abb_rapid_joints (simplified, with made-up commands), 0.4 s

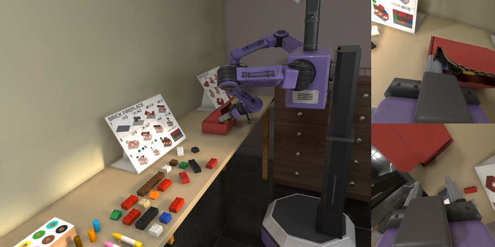R joints 123 46 58 106 -42 -80 9, 496 -159 210, 3 19 -98, 90 -44 -6, 61. L joints 99 29 47 129 -134 -106 162, 480 108 100, 88 6 -47, 7 -100 2, 2. Torso joints 738. Base. Camera -59 1409 624, 48 -80 -36, -87 -48 -10
T_ROB_R: MoveAbsJ [122.7,45.9,57.7,105.8,-41.6,-80.2,9.0], v10, fine, tool0;
T_ROB_R: g_MoveTo 60.7;
T_ROB_L: MoveAbsJ [98.8,28.9,47.4,129.3,-134.2,-105.8,162.5], v10, fine, tool0;
T_ROB_L: g_MoveTo 1.9;
Set_torso [737.7];
Set_base [0.0,0.0,0.0];

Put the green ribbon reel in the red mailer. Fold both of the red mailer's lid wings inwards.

T_ROB_R: MoveAbsJ [108.8,20.8,66.6,77.1,-10.5,-99.6,-9.6], v300, fine, tool0;
T_ROB_R: g_MoveTo 89.8;
T_ROB_L: MoveAbsJ [98.7,29.0,47.3,129.4,-134.6,-105.9,162.8], v10, fine, tool0;
T_ROB_L: g_MoveTo 0.2;
